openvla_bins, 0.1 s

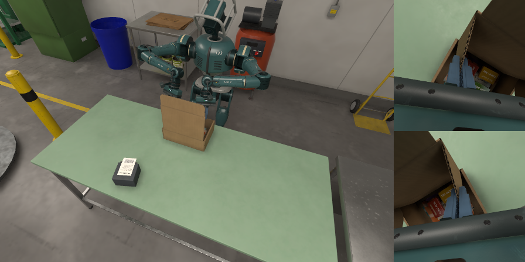R -171 -153 1200, -28 86 43, -78 -47 42, 3. L 46 -82 1145, -5 93 37, -100 -6 1, 3. Base. Camera 1857, 2 -68 -74

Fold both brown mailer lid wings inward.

128 128 128 128 128 128 7 128 128 128 128 127 127 8 128 128 128
